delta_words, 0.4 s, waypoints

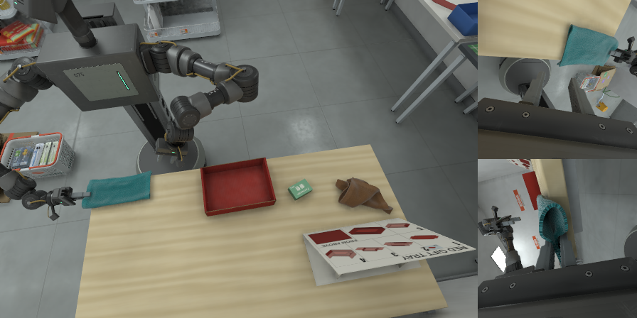R -714 989 325, 97 18 15, -18 98 -3, 11. L -316 815 416, -50 86 -7, -85 -50 -13, 40. Base. Camera 995, -2 89 45, 100 2 0

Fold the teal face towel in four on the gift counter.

R right 3 up 8 tipnear 1 tipleft 6 close 3 L right 3 down 1 away 1 B500500500
